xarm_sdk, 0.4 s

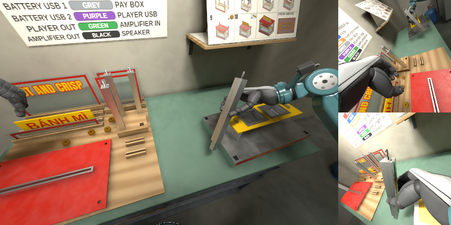R 455 -188 213, -47 79 -40, 88 36 -32, 19, tips 15 30 124, 21 63 125, 4 64 125. L 358 362 289, 0 0 -100, -76 65 0, 30, tips 15 -25 124, 21 -69 126, 4 -69 125. Base. Head 0 45. Camera 176 0 482, 71 0 -70, 0 -100 0
right.set_servo_cartesian([455.0, -188.2, 212.5, -141.7, -59.2, 78.4])
right.set_gripper_position(165)
right.move_thumb(14.9, 29.5, 124.1)
right.move_index(21.5, 62.7, 125.2)
right.move_middle(4.1, 63.7, 125.1)
left.set_servo_cartesian([358.2, 361.9, 289.3, -179.8, -0.2, -130.2])
left.set_gripper_position(262)
left.move_thumb(15.1, -24.6, 124.1)
left.move_index(21.2, -69.2, 125.7)
left.move_middle(3.8, -69.1, 124.9)
base.move(0.0, 0.0, 0.0)
head.move(0.1, 44.7)

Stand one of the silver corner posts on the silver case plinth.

right.set_servo_cartesian([444.5, -261.7, 201.9, -135.4, -59.7, 72.2])
right.set_gripper_position(36)
right.move_thumb(17.2, 48.5, 118.0)
right.move_index(20.6, 49.5, 120.5)
right.move_middle(4.3, 57.2, 122.5)
left.set_servo_cartesian([358.4, 361.9, 289.4, -179.9, -0.2, -130.2])
left.set_gripper_position(265)
left.move_thumb(14.9, -24.5, 124.5)
left.move_index(21.3, -69.5, 125.2)
left.move_middle(4.3, -69.2, 124.7)
head.move(0.2, 44.6)
